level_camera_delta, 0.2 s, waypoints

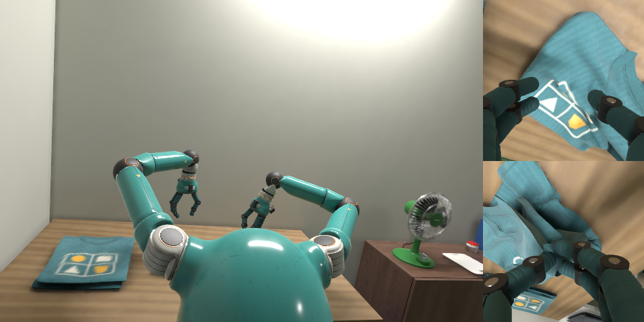R 91 497 1164, -35 93 -11, 61 14 -78, 0, tips 0 -15 144, 12 -1 145, -12 0 145. L -174 480 1228, 0 100 -2, 85 1 52, 50, tips 0 34 145, 12 -33 147, -12 -33 146. Base. Camera 669, 3 18 98, 99 -14 0

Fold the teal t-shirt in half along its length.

R496486481498504504500t500519491i500485492m500487493 L500500500500500500499t500500500i500500500m500500500 B500500500
